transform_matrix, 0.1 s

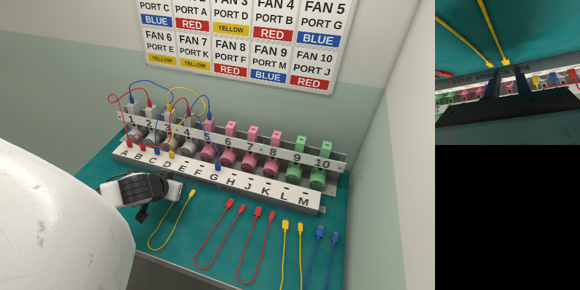R 665 86 42, 72 2 -69, -3 100 -1, 30. Base. Camera 186 -261 691, 69 31 -65, 40 -92 -1
matrix: -0.691 -0.034 0.722 0.665 -0.030 0.999 0.018 0.086 -0.722 -0.009 -0.692 0.042; gripper: 0.030
base: 0.000 0.000 0.000

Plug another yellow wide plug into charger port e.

matrix: -0.699 -0.033 0.714 0.674 -0.025 0.999 0.022 0.086 -0.715 -0.002 -0.700 0.022
